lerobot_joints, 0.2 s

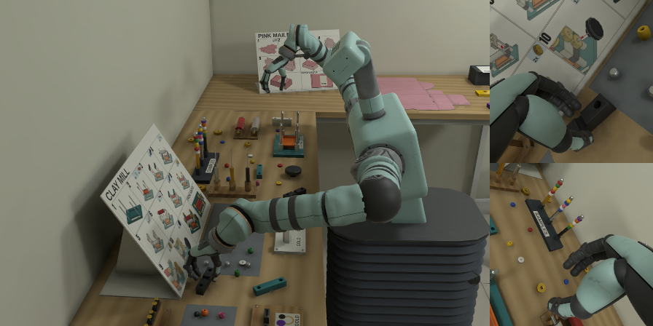R joints 9 94 53 118 145 -112 50, 400 -359 227, -1 0 -100, 91 42 0, 39, tips 12 13 104, 20 65 105, 6 65 105. L joints 73 111 -70 106 113 -41 13, 525 456 25, 0 1 -100, -98 20 0, 28, tips 13 -18 105, 20 -59 105, 5 -59 105. Torso joints 128. Base. Camera 318 1425 783, 10 -90 -43, -99 -10 -2
{"right_j1.pos": 9.2, "right_j2.pos": 93.5, "right_j3.pos": 53.1, "right_j4.pos": 117.6, "right_j5.pos": 144.6, "right_j6.pos": -111.7, "right_j7.pos": 49.6, "right_grip.pos": 48, "right_thumb_x.pos": 12.3, "right_thumb_y.pos": 13.5, "right_thumb_z.pos": 104.1, "right_index_x.pos": 20.3, "right_index_y.pos": 65.1, "right_index_z.pos": 105.1, "right_middle_x.pos": 5.6, "right_middle_y.pos": 65.2, "right_middle_z.pos": 104.8, "left_j1.pos": 73.2, "left_j2.pos": 110.6, "left_j3.pos": -70.4, "left_j4.pos": 105.7, "left_j5.pos": 113.1, "left_j6.pos": -41.1, "left_j7.pos": 13.4, "left_grip.pos": 35, "left_thumb_x.pos": 12.6, "left_thumb_y.pos": -17.7, "left_thumb_z.pos": 104.6, "left_index_x.pos": 19.8, "left_index_y.pos": -58.5, "left_index_z.pos": 105.2, "left_middle_x.pos": 5.2, "left_middle_y.pos": -59.0, "left_middle_z.pos": 105.0, "t1.pos": 128.2, "forward.pos": 0.0, "left.pos": 0.0, "turn_left.pos": 0.0}

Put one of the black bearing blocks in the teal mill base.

{"right_j1.pos": 9.2, "right_j2.pos": 93.5, "right_j3.pos": 53.1, "right_j4.pos": 117.6, "right_j5.pos": 144.6, "right_j6.pos": -111.7, "right_j7.pos": 49.6, "right_grip.pos": 49, "right_thumb_x.pos": 12.4, "right_thumb_y.pos": 13.3, "right_thumb_z.pos": 104.1, "right_index_x.pos": 20.3, "right_index_y.pos": 65.1, "right_index_z.pos": 105.0, "right_middle_x.pos": 5.7, "right_middle_y.pos": 65.3, "right_middle_z.pos": 104.8, "left_j1.pos": 72.4, "left_j2.pos": 110.1, "left_j3.pos": -70.9, "left_j4.pos": 105.9, "left_j5.pos": 111.7, "left_j6.pos": -39.5, "left_j7.pos": 13.7, "left_grip.pos": 19, "left_thumb_x.pos": 13.1, "left_thumb_y.pos": -25.0, "left_thumb_z.pos": 103.0, "left_index_x.pos": 19.8, "left_index_y.pos": -56.4, "left_index_z.pos": 104.6, "left_middle_x.pos": 5.2, "left_middle_y.pos": -56.3, "left_middle_z.pos": 104.5, "t1.pos": 128.2, "forward.pos": -0.1, "left.pos": -0.1, "turn_left.pos": 0.0}
